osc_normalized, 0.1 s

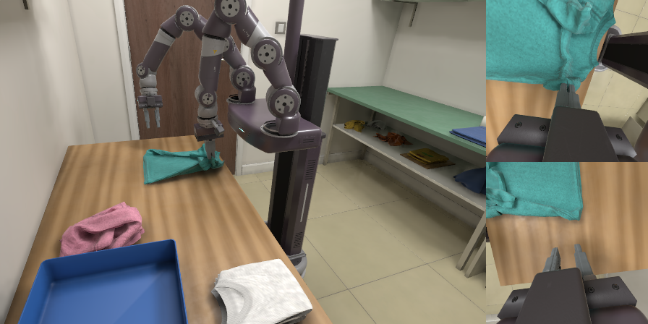R 451 -206 881, -1 37 -93, 100 1 0, 30. L 278 86 856, -9 -4 -100, -100 0 9, 3. Base. Camera 537 1023 1326, -34 -82 -45, -93 36 5

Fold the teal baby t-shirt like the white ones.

[0.000, 0.000, 0.000, 0.000, 0.000, 0.000, 0.36, 0.002, -0.044, 0.008, 0.057, 0.001, -0.001, 1.00, 0.000, 0.000, 0.000]
